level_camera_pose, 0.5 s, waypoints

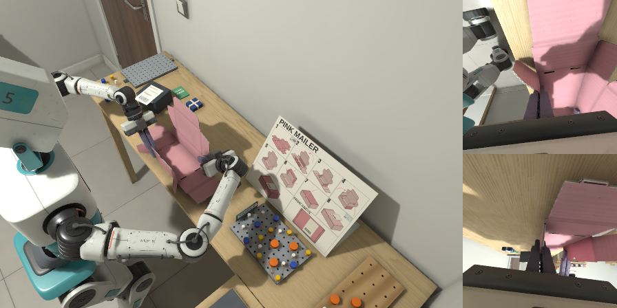R -118 1071 812, -53 60 60, -79 -8 -61, 3. L -313 1085 848, 35 83 -43, 78 -1 62, 3. Base. Camera 1125, 0 79 62, 100 0 0
R471768453447560560421492439003 L422771462535583457578499562003 B500500500

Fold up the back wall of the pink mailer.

R471774451455567559422504437001 L423773461531587462578499562000
